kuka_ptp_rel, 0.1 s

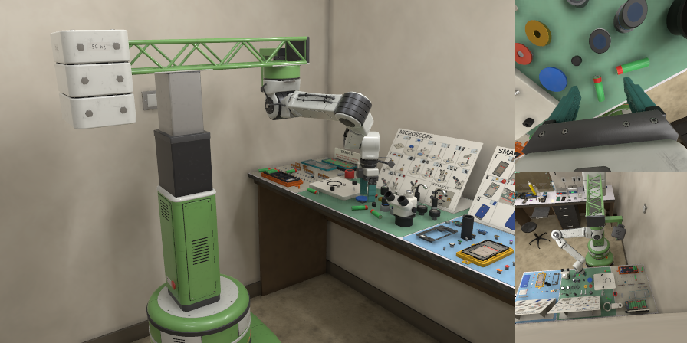R joints 91 96 -126 140 65 -63 -102, 604 -202 65, 0 0 -100, -42 -91 0, 79. Torso joints 399. Base. Camera -643 -1449 671, 49 83 -28, 86 -51 -3

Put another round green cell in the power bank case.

PTP_REL {A1 1.37, A2 0.80, A3 -0.55, A4 -1.54, A5 1.03, A6 1.64, A7 -4.97}
